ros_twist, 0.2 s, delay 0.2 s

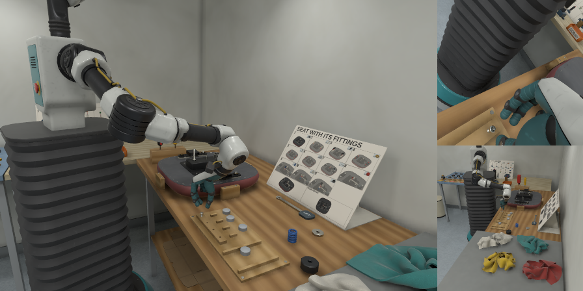R 254 -472 44, 0 0 -100, -26 97 0, 20, tips 15 29 125, 24 64 125, 6 64 125, -10 40 66, -21 39 59. Base. Camera -281 -1133 473, 65 72 -26, 74 -67 2

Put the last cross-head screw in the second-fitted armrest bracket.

twist: {linear: {x: -0.004, y: 0.004, z: -0.052}, angular: {x: 0.00, y: 0.00, z: 0.00}}
gripper: {position: 0.020}
thumb: {thumb_x: 0.000, thumb_y: 0.000, thumb_z: 0.000}
index: {index_x: 0.000, index_y: 0.000, index_z: 0.000}
middle: {middle_x: 0.000, middle_y: 0.000, middle_z: 0.000}
ring: {ring_x: 0.000, ring_y: 0.000, ring_z: 0.000}
little: {little_x: 0.000, little_y: 0.000, little_z: 0.000}
cmd_vel: {linear: {x: 0.000, y: 0.000}, angular: {z: 0.00}}
